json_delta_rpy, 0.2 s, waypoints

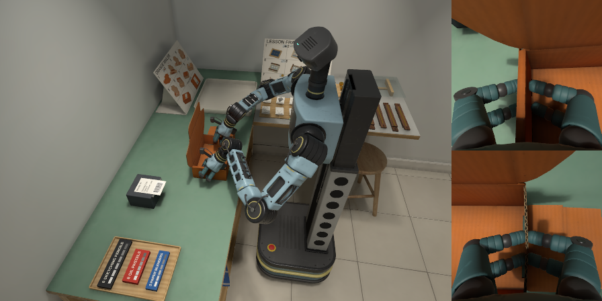R 471 -119 25, 49 1 -87, 3 -100 0, 0, tips 19 -6 107, 19 6 107, -19 6 107, -19 -7 107. L 493 116 22, 61 12 -78, 1 -99 -14, 6, tips 19 9 108, 19 -13 109, -19 -10 108, -19 14 108. Base. Camera 212 992 1027, 14 -72 -68, -99 -16 -3

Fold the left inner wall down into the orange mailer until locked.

{"right": {"position": {"x": 0.6, "y": 0.4, "z": -1.0}, "rotation": {"roll": -0.1, "pitch": 0.1, "yaw": 0.6}, "thumb": {"thumb_x": 0.0, "thumb_y": 10.9, "thumb_z": -9.0}, "index": {"index_x": 0.0, "index_y": -16.0, "index_z": -15.9}, "middle": {"middle_x": 0.0, "middle_y": -14.8, "middle_z": -12.3}, "ring": {"ring_x": 0.0, "ring_y": 14.8, "ring_z": -13.5}}, "left": {"position": {"x": -0.3, "y": -0.3, "z": -11.8}, "rotation": {"roll": -0.5, "pitch": -0.7, "yaw": -0.1}, "grip": 0.02, "thumb": {"thumb_x": 0.0, "thumb_y": -1.9, "thumb_z": -2.0}, "index": {"index_x": 0.0, "index_y": 1.9, "index_z": -1.2}, "middle": {"middle_x": 0.0, "middle_y": 0.9, "middle_z": -1.0}, "ring": {"ring_x": 0.0, "ring_y": -0.1, "ring_z": 0.1}}, "base": {"forward": -0.5, "left": 0.0, "turn_left": 0.0}}
